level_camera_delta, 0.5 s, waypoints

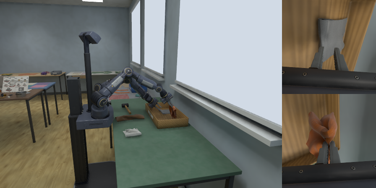R 295 510 1537, 59 80 11, 78 -60 16, 4. L 207 625 1805, 73 66 15, 65 -75 14, 22. Base. Camera 688, 0 25 97, 100 0 0

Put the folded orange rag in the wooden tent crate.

R551513511504499481499 L498491500499500505506 B500500500
